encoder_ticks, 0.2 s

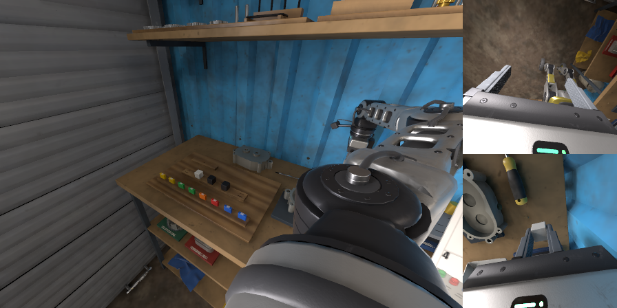R joints 82 119 -99 49 -76 80 -71, -7 -769 129, 0 0 -100, -1 -100 0, 26. L joints -9 127 29 112 130 -90 35, 340 300 354, 0 0 -100, 0 -100 0, 110. Torso joints 463. Base. Head -58 32. Camera 87 -76 507, 45 -72 -53, -85 -53 0
2978,3402,917,2601,1184,2963,1239,26,1950,3495,2377,3327,3532,1021,2447,110,463,0,0,2048,1388,2413

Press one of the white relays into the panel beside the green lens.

2978,3401,918,2602,1183,2963,1241,0,1946,3496,2378,3325,3531,1023,2446,110,463,-48,0,2046,1389,2412
